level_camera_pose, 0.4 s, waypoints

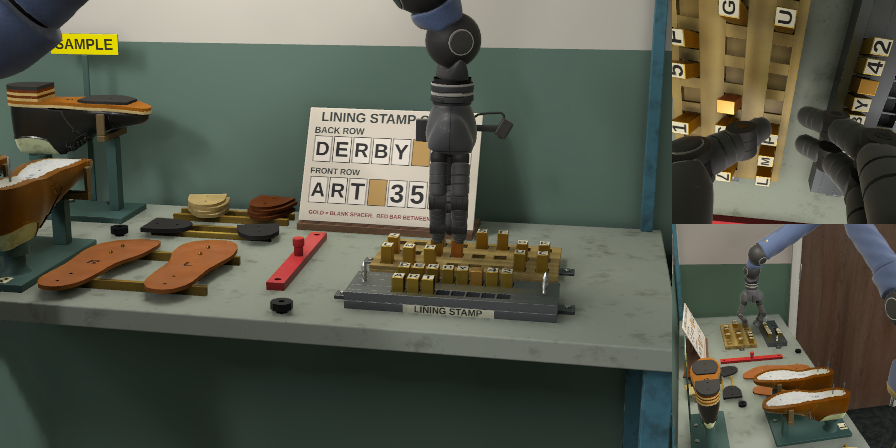R 161 411 1558, 0 100 0, -13 0 -99, 23, tips 0 -23 177, 15 22 178, -15 22 179. Base. Camera 1294, 0 25 97, 100 1 0
R540603639500600500487500401023t500500500i500500500m500500500 B500500500

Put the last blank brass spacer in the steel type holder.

R545604654500600500486500401023i500499500m500499500
